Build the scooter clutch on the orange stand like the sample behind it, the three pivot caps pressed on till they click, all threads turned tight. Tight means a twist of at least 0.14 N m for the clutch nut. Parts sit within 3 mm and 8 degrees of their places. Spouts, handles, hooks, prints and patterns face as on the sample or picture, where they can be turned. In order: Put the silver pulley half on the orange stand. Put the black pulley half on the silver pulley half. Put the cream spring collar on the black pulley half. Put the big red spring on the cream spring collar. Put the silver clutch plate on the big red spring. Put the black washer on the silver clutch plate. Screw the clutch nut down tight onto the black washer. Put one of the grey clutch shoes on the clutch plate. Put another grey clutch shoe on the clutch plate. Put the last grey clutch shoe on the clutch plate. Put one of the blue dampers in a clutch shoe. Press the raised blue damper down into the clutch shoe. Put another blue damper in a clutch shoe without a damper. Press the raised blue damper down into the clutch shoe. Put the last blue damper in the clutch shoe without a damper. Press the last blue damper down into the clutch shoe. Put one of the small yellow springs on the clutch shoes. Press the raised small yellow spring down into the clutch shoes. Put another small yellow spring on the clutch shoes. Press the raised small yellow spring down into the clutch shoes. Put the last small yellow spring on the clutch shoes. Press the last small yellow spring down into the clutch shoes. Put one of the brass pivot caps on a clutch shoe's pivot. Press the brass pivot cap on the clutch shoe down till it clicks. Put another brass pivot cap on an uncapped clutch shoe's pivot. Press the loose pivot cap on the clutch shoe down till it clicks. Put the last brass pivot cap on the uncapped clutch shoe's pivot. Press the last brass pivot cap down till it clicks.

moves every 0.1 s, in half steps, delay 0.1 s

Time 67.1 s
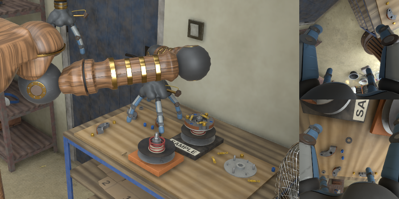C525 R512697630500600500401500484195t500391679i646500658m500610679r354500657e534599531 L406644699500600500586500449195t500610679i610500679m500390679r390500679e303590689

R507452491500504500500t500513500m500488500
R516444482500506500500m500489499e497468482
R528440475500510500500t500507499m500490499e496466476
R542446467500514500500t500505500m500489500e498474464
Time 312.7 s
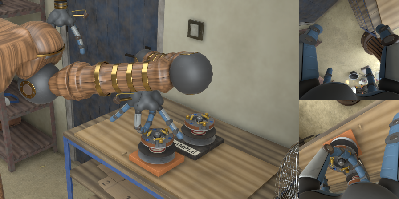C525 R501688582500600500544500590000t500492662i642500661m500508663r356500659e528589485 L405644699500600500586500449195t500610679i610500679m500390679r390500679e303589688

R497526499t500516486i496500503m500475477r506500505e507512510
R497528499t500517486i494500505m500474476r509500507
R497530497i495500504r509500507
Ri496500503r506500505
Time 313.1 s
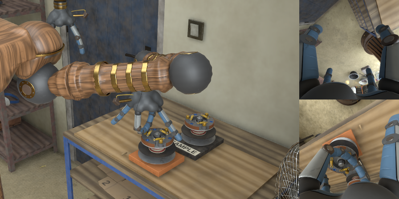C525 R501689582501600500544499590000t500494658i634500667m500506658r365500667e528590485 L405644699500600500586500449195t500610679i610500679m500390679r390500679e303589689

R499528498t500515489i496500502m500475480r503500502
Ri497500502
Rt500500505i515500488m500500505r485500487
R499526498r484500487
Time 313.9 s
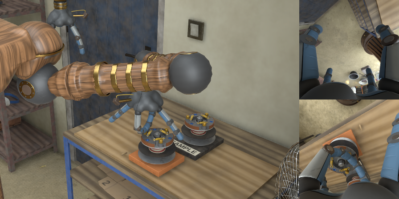C525 R501688582500600500544500590000t500493661i646500658m500508661r354500658e528589485 L405644699500600500586500449195t500610679i610500679m500390679r390500679e303590688

R497492497t500496501m500503500
R497492497t500492500m500507500
Rt500490501m500510501
R497498499t500492500
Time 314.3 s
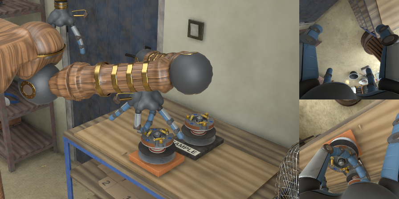C525 R501687582500600500545500589006t500487663i646500658m500512662r354500658e528589484 L406644699500600500586500449195t500610679i610500679m500390679r390500679e303589688

R498502501
R497506499
R497508499
R497506499
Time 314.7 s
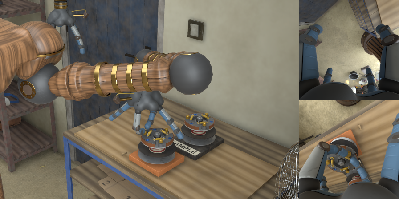C525 R501688582500600500545500589018t500481663i646500658m500519663r354500658e528590484 L406644699500600500586500449195t500610679i610500679m500390679r390500679e303589688

R497504499
R497502499
hold
R497500499t500502500m500497499
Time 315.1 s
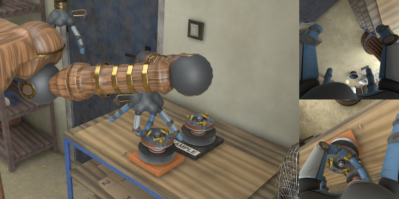C525 R501689582500600500545500589018t500481663i646500658m500519663r354500658e528590484 L406644699500600500586500449195t500610679i610500679m500390679r390500679e303589688

Rt500505500m500494499
Rm500495500
Rt500505500m500495500
Rt500505500m501500500
Rt500502500
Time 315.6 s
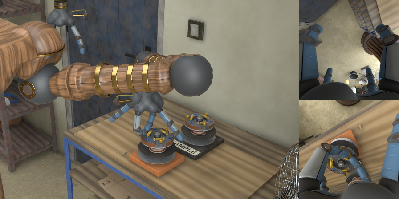C525 R501689582500600500545500589008t500486663i646500658m500514663r354500658e528590484 L406644699500600500586500449195t500610679i610500679m500390679r390500679e303589688

Rt500502498i499500501m500494496r502500502
Ri497500502r504500504
Rt500502498i497500503m500493496r506500505
R497498499t500503497i497500502m500493496
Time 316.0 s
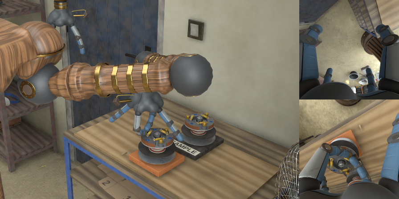C525 R501689582500600500545500589008t500487663i643500660m500514663r356500660e528590484 L406644699500600500586500449195t500610679i610500679m500390679r390500679e303589688

R497496499t500504497i495500504m500493496r502500502
R497494499t500505497i495500504m500492495r504500503
Rt500505496i494500505m500491494r505500503
Rt500506495i494500504m500490493r503500502
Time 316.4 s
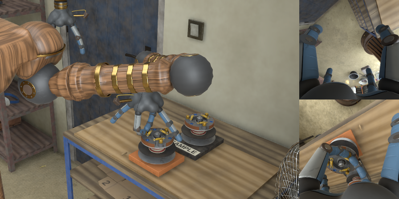C525 R501689582500600500545500589007t500487663i639500664m500514663r361500664e528590484 L406644699500600500586500449195t500610679i610500679m500390679r390500679e303589688

Rt500507495r504500503
Rt500508494i497500502m500489492r504500503
Ri497500502m500488491
Rt500506495i498500501m500490493
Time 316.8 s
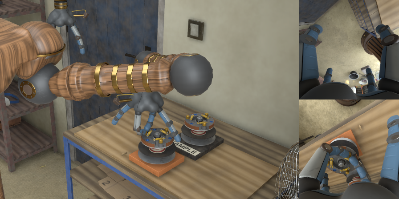C525 R501689582500600500545500589007t500487663i633500667m500514664r367500668e528590484 L406644699500600500586500449195t500610679i610500679m500390679r390500679e303589688

Rt500502499i499500500m500497498r499500499
Rt500499500i502500499m500501500r497500498
Rt500498500
Rt500497500m500503500
Rt500496500i501500499m500504500r498500499
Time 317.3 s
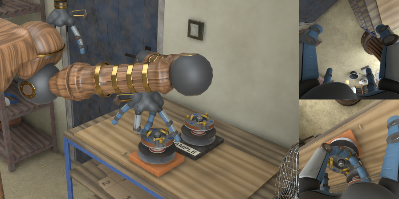C525 R501688582500600500545500589009t500486663i634500667m500514664r365500666e528590484 L406644699500600500586500449195t500610679i610500679m500390679r390500679e303589688

Rt500495500i506500495m500505500r494500495
Ri509500493r492500494
Ri509500493r492500494
Ri507500495m500501499r494500495
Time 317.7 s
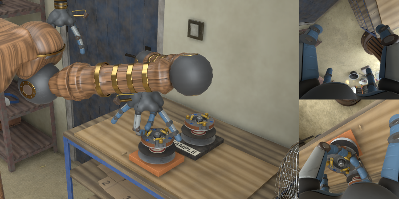C525 R501688582500600500545500589019t500480663i640500662m500519664r358500661e528590484 L406644699500600500586500449195t500610679i610500679m500390679r390500679e303589688

hold
Ri502500498r498500498
Ri501500499r497500497
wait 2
R497488499t500495499m500506500
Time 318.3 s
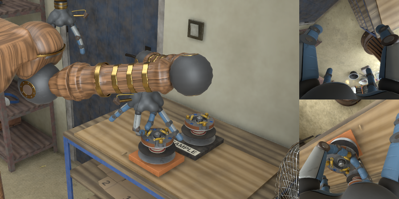C525 R501688582500600500545500589020t500480663i646500657m500519663r356500660e528590484 L406644699500600500586500449195t500610679i610500679m500390679r390500679e303589688

R499476498t500489499m500511500e497482503
R502462495t500486502m500516504e492472497
R510448487t500487505m500514505
R528442473m500509505
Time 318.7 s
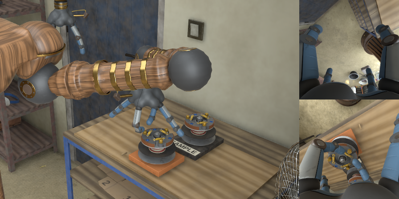C525 R503681580500600501545500589048t500466665i646500657m500534665r356500660e526585481 L406644699500600500586500449195t500610679i610500679m500390679r390500679e303589688

R545442459
R557448450e466478441
R560456446e466482445
R556468452e472492455
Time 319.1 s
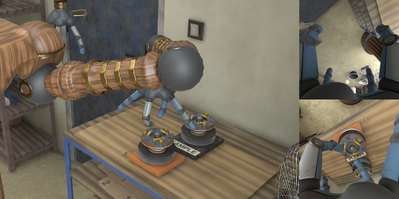C525 R515669570500600501545499589055t500462668i646500657m500537668r356500660e518580467 L406644699500600500586500449195t500610679i610500679m500390679r390500679e303589688

R546482461
R531498471
R516508482
R506506493
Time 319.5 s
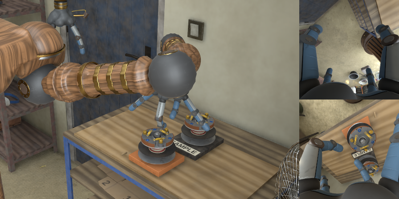C525 R522668564499600501545500589056t500462668i646500657m500537668r356500660e514581461 L406644699500600500586500449195t500610679i610500679m500390679r390500679e303589688

hold
hold
hold
hold
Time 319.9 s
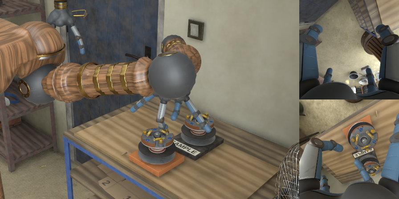C525 R523669564500600500545500589056t500462668i646500657m500537668r356500660e514581460 L406644699500600500586500449195t500610679i610500679m500390679r390500679e303589688

hold
hold
hold
hold
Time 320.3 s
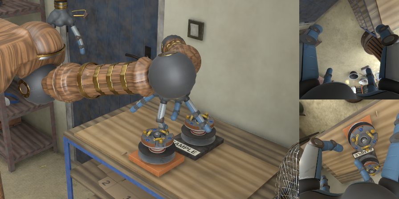C525 R523669564500600500545500589056t500462668i646500657m500537668r356500660e514581460 L406644699500600500586500449195t500610679i610500679m500390679r390500679e303589688

hold
hold
hold
hold
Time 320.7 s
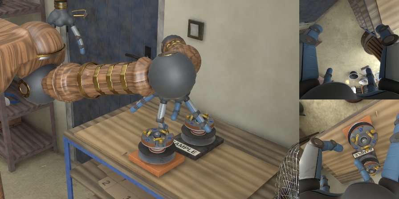C525 R523669564500600500545500589056t500462668i646500657m500537668r356500660e514581460 L406644699500600500586500449195t500610679i610500679m500390679r390500679e303589688

done
